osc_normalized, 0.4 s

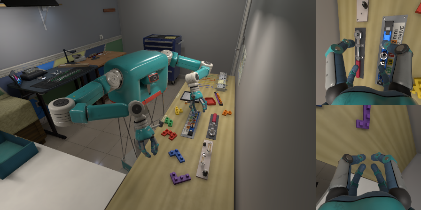R 424 -404 168, 45 -13 -88, 20 -95 24, 22, tips 0 -18 123, 17 0 123, 0 17 123, -18 0 123. L 436 89 140, 43 -19 -88, -48 -87 -4, 80, tips 0 47 123, 47 0 123, 0 -46 123, -47 0 123. Base. Camera 775 -812 745, -51 68 -52, 80 59 -2

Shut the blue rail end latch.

[0.000, 0.000, 0.000, 0.000, 0.000, 0.000, 0.65, 0.000, 0.000, 0.000, 0.000, 0.000, 0.000, 0.000, 0.000, 0.000, 0.000, 0.000, 0.000, 0.003, 0.261, 0.004, 0.049, -0.020, 0.019, -0.26, 0.000, 0.000, 0.000, 0.000, 0.000, 0.000, 0.000, 0.000, 0.000, 0.000, 0.000, 0.000, 0.000, 0.000, 0.000]
